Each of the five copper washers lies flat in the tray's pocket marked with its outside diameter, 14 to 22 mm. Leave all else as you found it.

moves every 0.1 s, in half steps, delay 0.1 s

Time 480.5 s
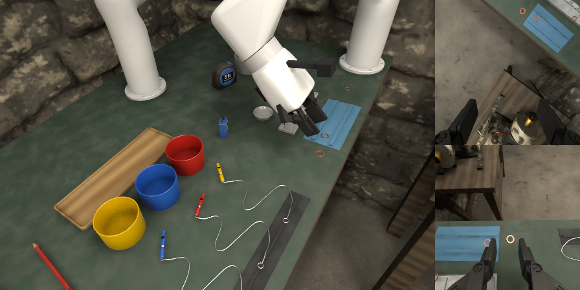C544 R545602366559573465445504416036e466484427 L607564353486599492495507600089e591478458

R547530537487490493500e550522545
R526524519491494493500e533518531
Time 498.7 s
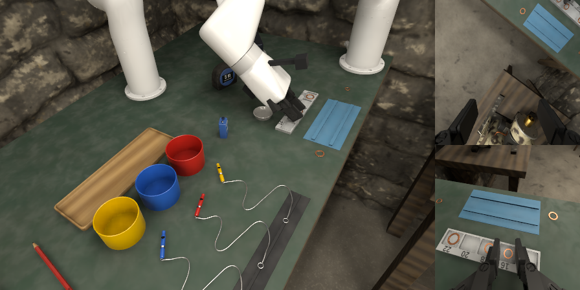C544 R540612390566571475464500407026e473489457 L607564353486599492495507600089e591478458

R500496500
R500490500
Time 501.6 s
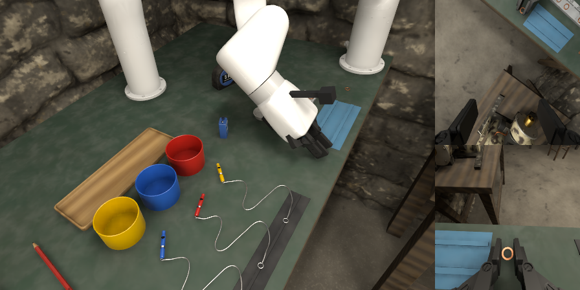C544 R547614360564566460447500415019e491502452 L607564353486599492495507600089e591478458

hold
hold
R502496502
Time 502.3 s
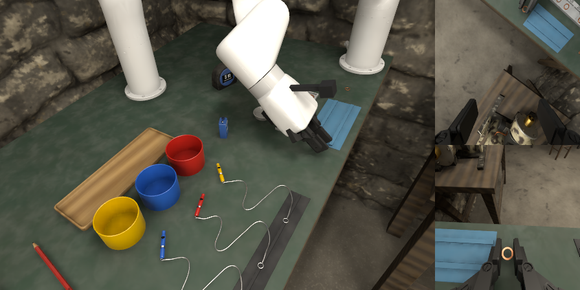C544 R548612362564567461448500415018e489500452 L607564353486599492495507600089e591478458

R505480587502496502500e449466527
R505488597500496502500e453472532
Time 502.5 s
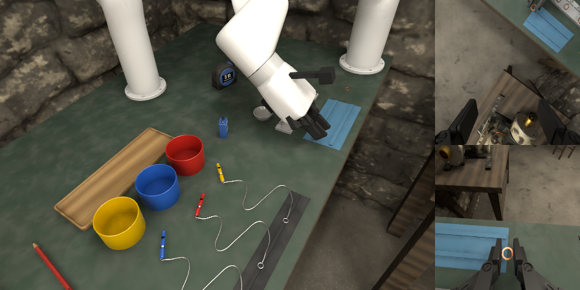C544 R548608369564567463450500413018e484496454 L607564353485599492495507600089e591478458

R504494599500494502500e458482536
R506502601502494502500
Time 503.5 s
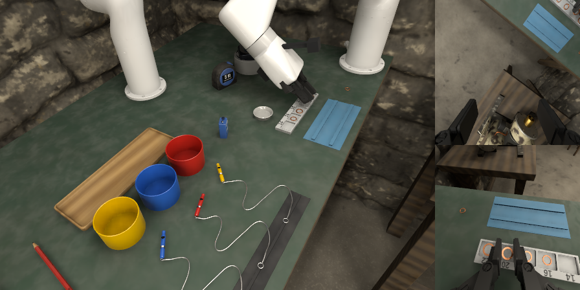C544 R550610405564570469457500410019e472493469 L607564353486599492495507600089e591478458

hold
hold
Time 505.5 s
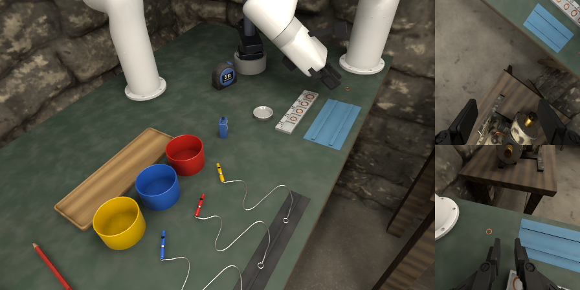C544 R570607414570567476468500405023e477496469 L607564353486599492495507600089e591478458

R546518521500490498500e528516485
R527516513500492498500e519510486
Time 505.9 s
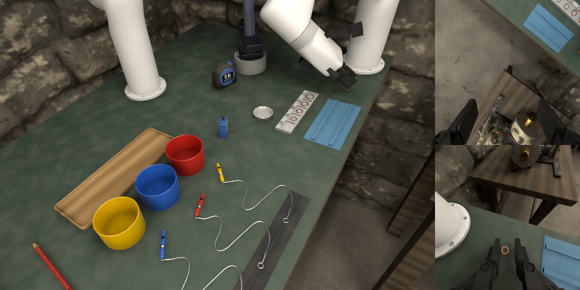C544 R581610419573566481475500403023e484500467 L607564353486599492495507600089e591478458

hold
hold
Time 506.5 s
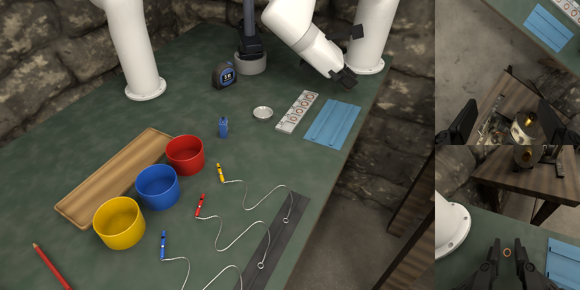C544 R581612419574565482476500403023e485501467 L607564353486599492495507600089e591478458

R502510500e506504499
hold
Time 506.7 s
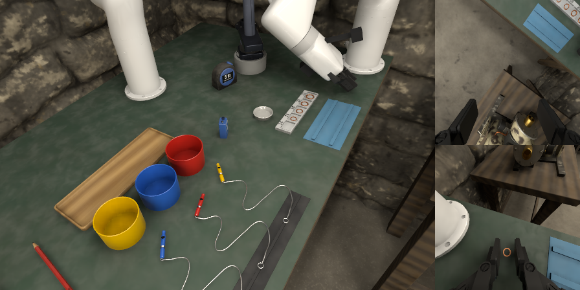C544 R582614420573565482476500403023e485502466 L607564353486599492495507600089e591478458

hold
R500502500500500500489
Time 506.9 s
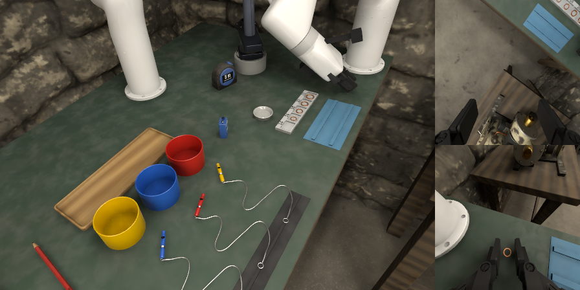C544 R582614420574565482476500403023e486502466 L607564353486599492495507600089e591478458

hold
hold
hold
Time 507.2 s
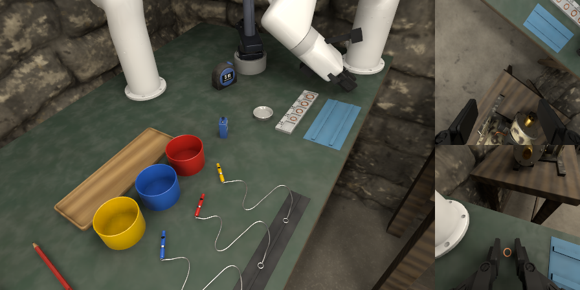C544 R582614420574565482476500403023e486502466 L607564353486599492495507600089e591478458

R500502502
hold
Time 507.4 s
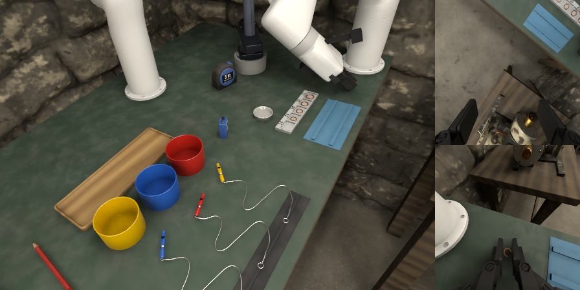C544 R582614419574565482476500403013e486502466 L607564353486599492495507600089e591478458

hold
R500502500500500502497
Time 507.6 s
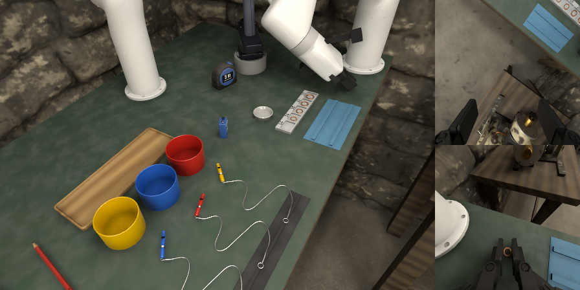C544 R582614420574565482476500403013e486502466 L607564353486599492495507600089e591478458

hold
R498502500500500500500
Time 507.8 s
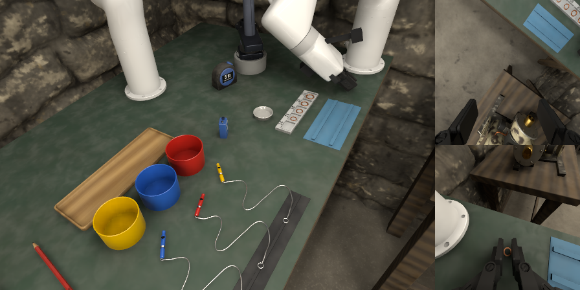C544 R582614420573566482476500403013e486502466 L607564353486599492495507600089e591478458

hold
hold
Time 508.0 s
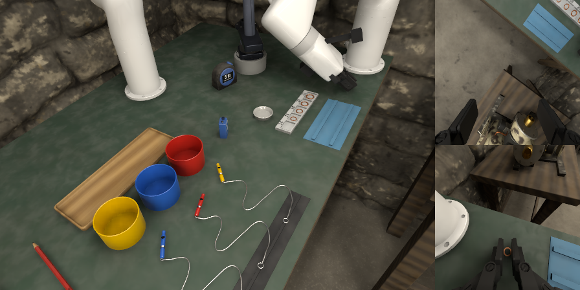C544 R582614420573565482476500403013e486502466 L607564353486599492495507600089e591478458

R498494500
R494484495500500502496e490492503
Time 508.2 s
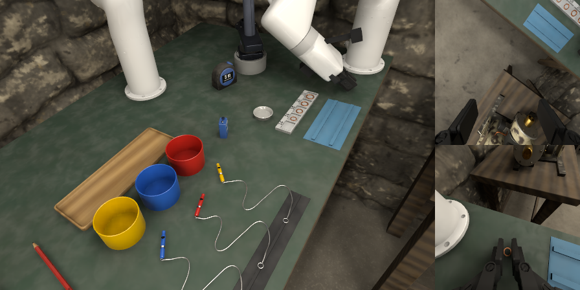C544 R581614420573565482476500403013e486502466 L607564353486599492495507600089e591478458

R483474484500502502508e482484502
R465472470
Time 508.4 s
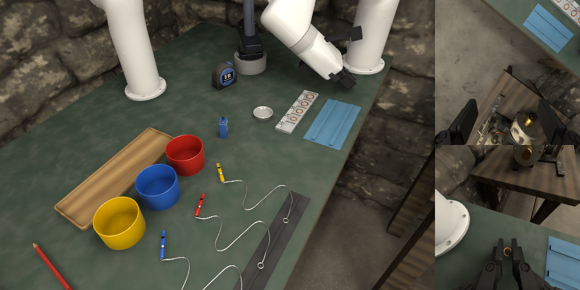C544 R581612419573566482476500403013e485501467 L607564353486599492495507600089e591478458

R442476454502504502500
R425480440502504502500
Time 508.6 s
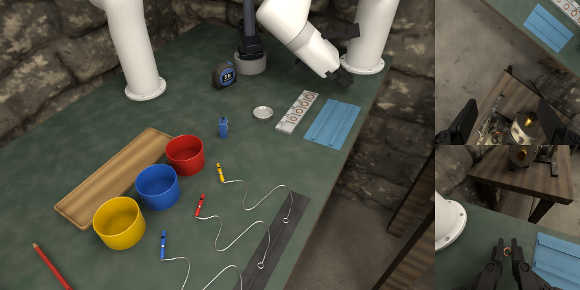C544 R576609415572566481475499403013e482498466 L607564353486599492495507600089e591478458

R416488435502502502500
R414494437502502502500
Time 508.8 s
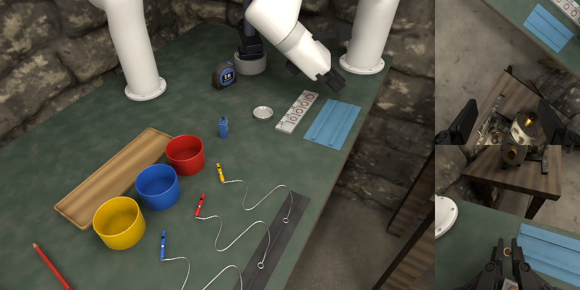C544 R568607409571567480473500404013e478494462 L607564353486599492495507600089e591478458

R414496433500504502500
R416500433500504504500
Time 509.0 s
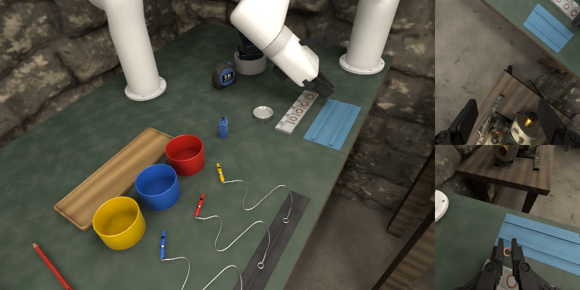C544 R558606402571568480472500404013e474490458 L607564353486599492495507600089e591478458

R416506435
R418508438502502502500
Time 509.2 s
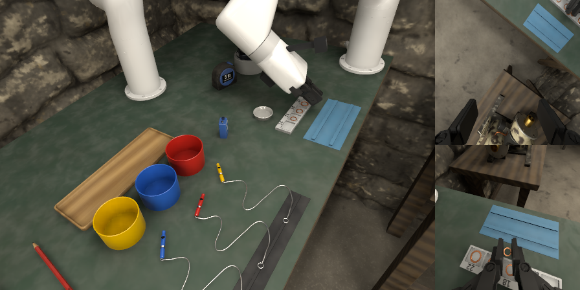C544 R550607395569569479471500404013e471487454 L607564353486599492495507600089e591478458

R429510447502502502500
R444512456502504504500
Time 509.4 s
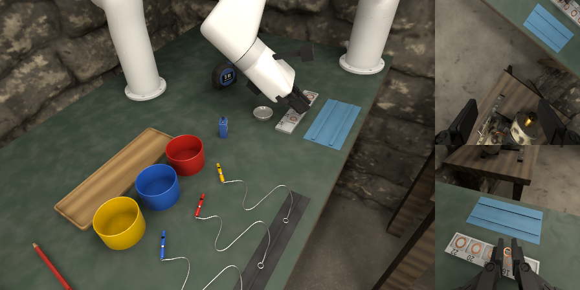C544 R541608389569569479470500404013e469485450 L607564353486599492495507600089e591478458

R465512472
R479510484
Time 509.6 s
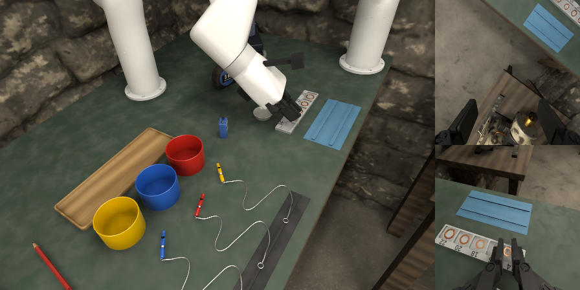C544 R536609385567571478469500405013e468484447 L607564353486599492495507600089e591478458

R491506493
hold
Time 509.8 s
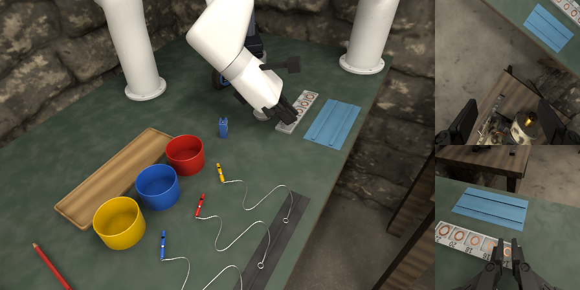C544 R534610384567571478469500405013e468484446 L607564353486599492495507600089e591478458

R500500498
hold
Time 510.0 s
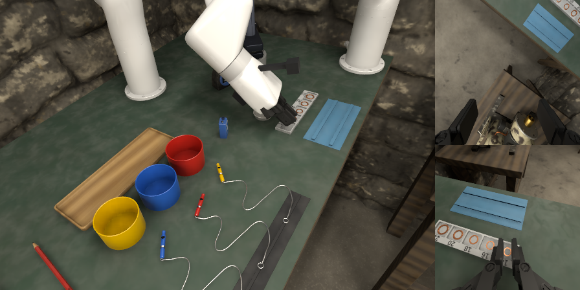C544 R534610383567571478469500405013e469484446 L607564353486599492495507600089e591478458

hold
R502506500
R502512500
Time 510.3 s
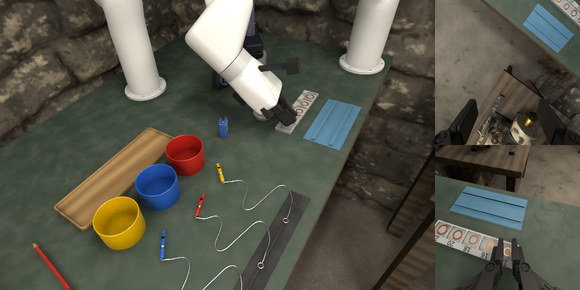C544 R534610383567571478469500405013e469485446 L607564353486599492495507600089e591478458

R502512500
R500508500
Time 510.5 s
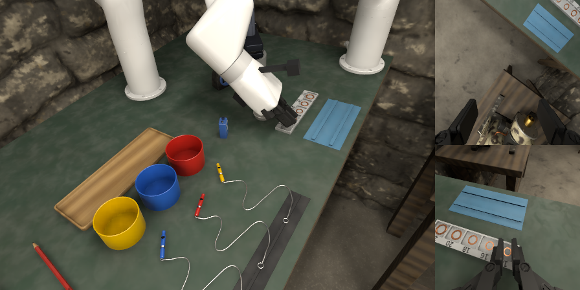C544 R534611383567571478469500405013e471485447 L607564353486599492495507600089e591478458

R500504500
hold
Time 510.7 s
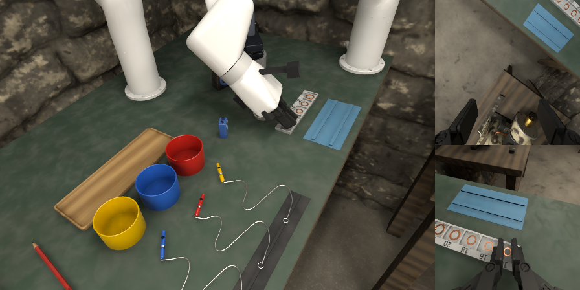C544 R535612383567571478469500405013e472486448 L607564353486599492495507600089e591478458

hold
hold
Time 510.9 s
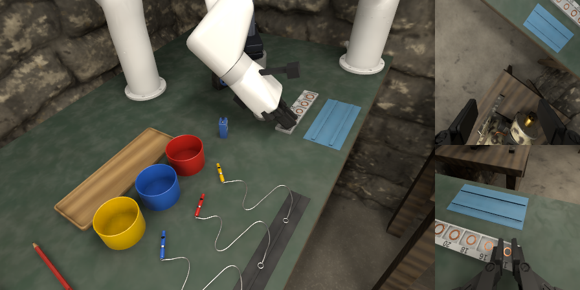C544 R534612383567571478469500405013e472486448 L607564353486599492495507600089e591478458

R500500500500500500510
R500500500500500500504
hold
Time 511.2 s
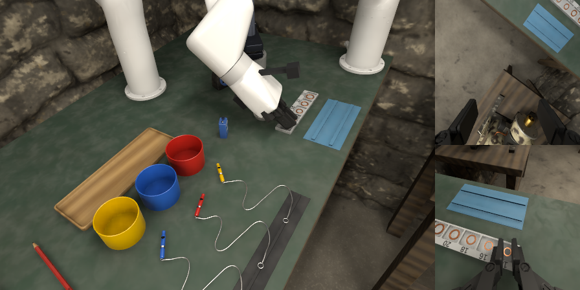C544 R534612383567571478469500405013e472486448 L607564353486599492495507600089e591478458

hold
R500494500
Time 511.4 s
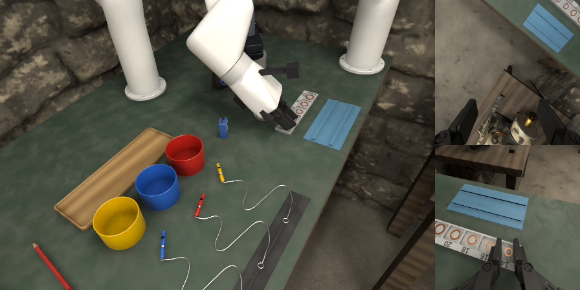C544 R534612383567571478469500405017e472486448 L607564353486599492495507600089e591478458

R500484500
R500482500
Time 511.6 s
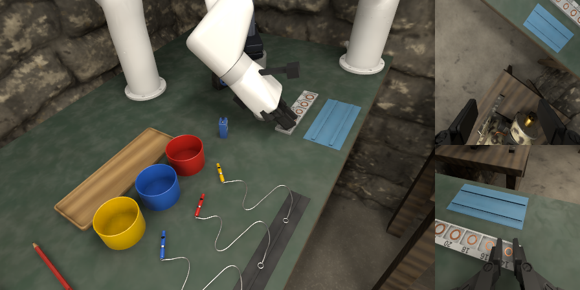C544 R534612383567571478469500405017e472486448 L607564353486599492495507600089e591478458

R500490500
hold
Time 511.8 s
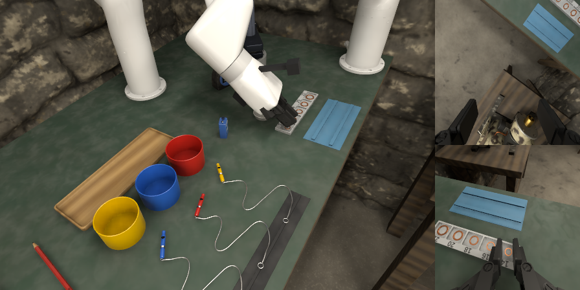C544 R534610383567571478469500405017e469485446 L607564353486599492495507600089e591478458

hold
R496472502500500500533
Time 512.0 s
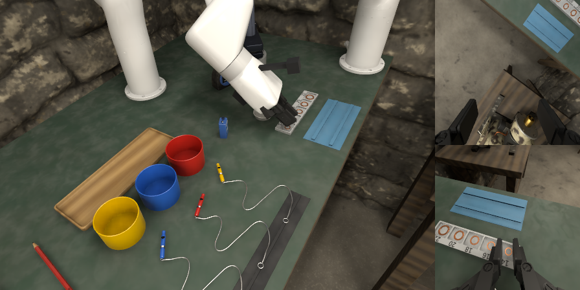C544 R534610383567571478469500405017e468484446 L607564353486599492495507600089e591478458

R490444503
R478430502500502500500
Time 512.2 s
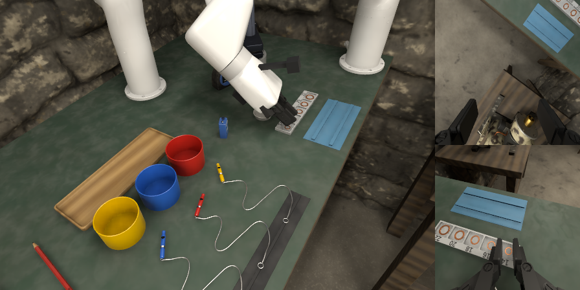C544 R534609383567571478469499405017e465483445 L607564353486599492495507600089e591478458

R467438511e352482389
R465446513e371498419
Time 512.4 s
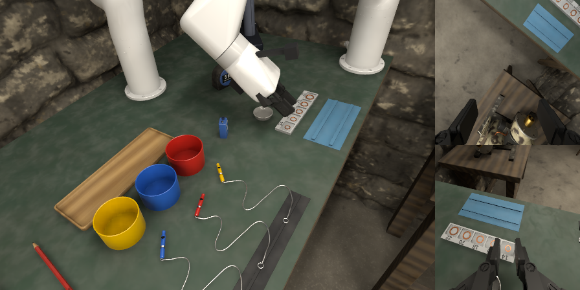C544 R532600384567570478469499405027e452479436 L607564353485599492495507600089e591478458

R470454515e408504471
R479468508e446502497
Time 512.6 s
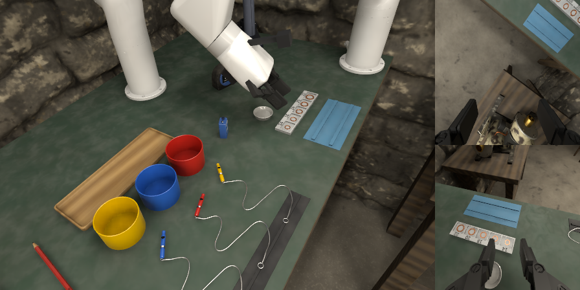C544 R528595385567570477468499405045e438478426 L607564353486599492495507600089e591478458

R485480505e470502503
hold
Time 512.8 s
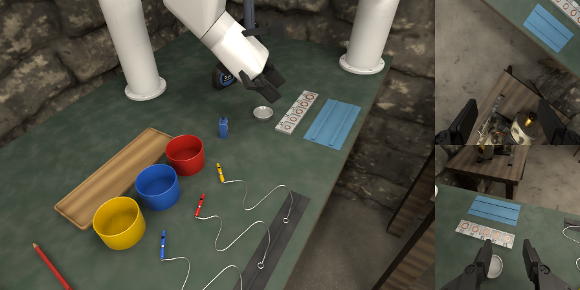C544 R526591386567571477468500405050e432479426 L607564353485599492495507600089e591478458

hold
hold
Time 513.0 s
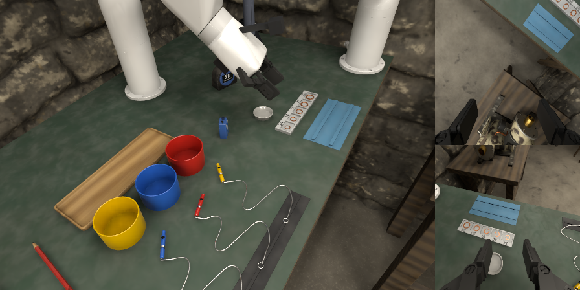C544 R525590386567571478468500405050e430479426 L607564353485599492495507600089e591478458

hold
hold
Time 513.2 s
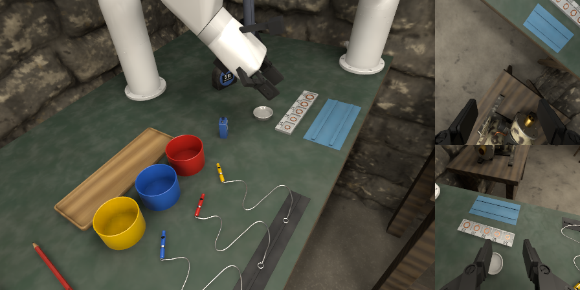C544 R525590386567571478469500405050e430479426 L607564353486599492495507600089e591478458

hold
hold
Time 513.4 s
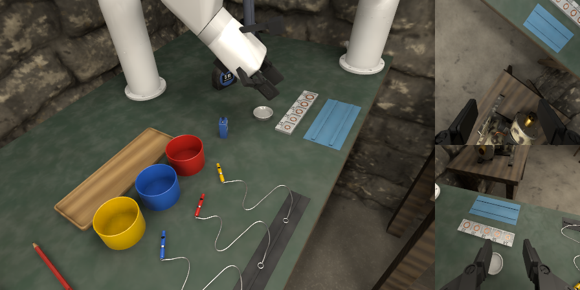C544 R525590386567571478469500405050e430479426 L607564353486599492495507600089e591478458

hold
hold
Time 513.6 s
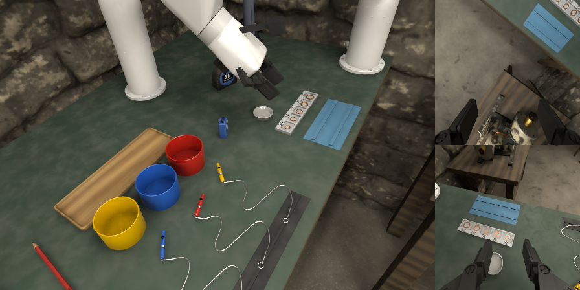C544 R525590386567571478469500405050e430479426 L607564353486599492495507600089e591478458

hold
hold
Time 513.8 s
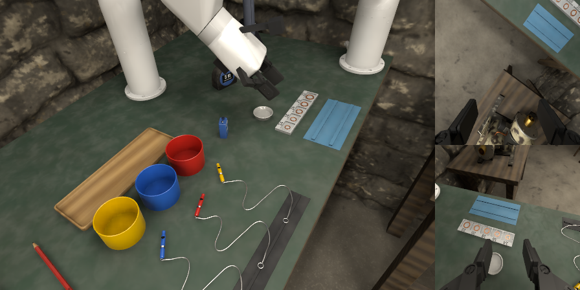C544 R525590386567571478469500405050e430479426 L607564353486599492495507600089e591478458

done
